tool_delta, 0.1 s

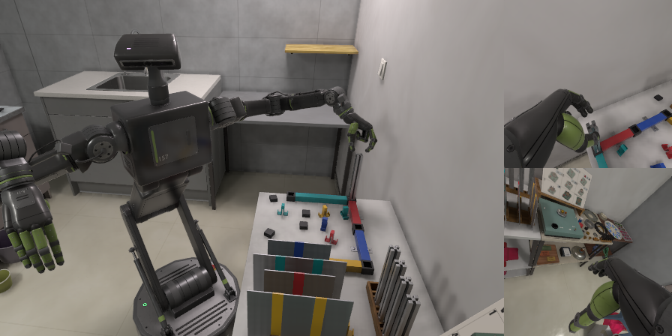R -430 485 511, 0 100 0, 61 0 -80, 96, tips 15 -12 123, 21 106 124, 4 106 125, -13 107 122, -28 104 102. L 405 542 1078, -6 87 -48, -98 3 18, 37, tips 16 -20 124, 24 -73 125, 6 -73 125, -10 -41 62, -22 -40 56. Base. Camera 793, 0 50 87, 100 0 0

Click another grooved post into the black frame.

R500500500 L506508488499499515499t499499500i500500500m500500500r500500502l500499501 B500500500
